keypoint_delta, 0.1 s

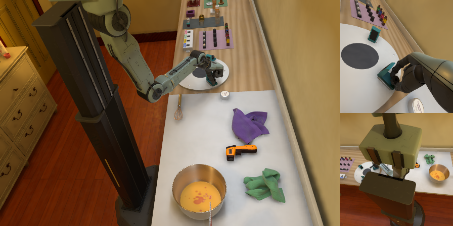R 124 1039 1314, 0 100 0, 80 0 61, 0, tips 3 43 148, 36 70 150, 8 54 84, -14 50 75. Base. Camera 1074, -10 70 71, 99 14 0

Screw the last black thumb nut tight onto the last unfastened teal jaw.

R500500500504500502497500497t511505499i495494497m500500499r500500500
